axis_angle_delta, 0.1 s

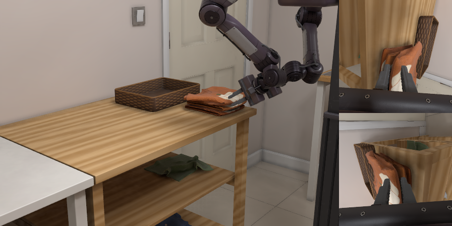R 322 -83 894, 83 11 -55, -55 -1 -84, 21. L 320 56 895, 84 2 -55, 55 1 84, 21. Base. Camera -591 1471 1341, 63 -72 -29, -75 -66 -1

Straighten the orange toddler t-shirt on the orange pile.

right position: -0.7 -0.1 0.5; rotation: 0.07 1.00 0.04 0.8; gripper: 2.4
left position: -0.7 0.2 0.5; rotation: -0.22 0.98 0.00 1.1; gripper: 2.4
base: 0.0 0.0 0.0
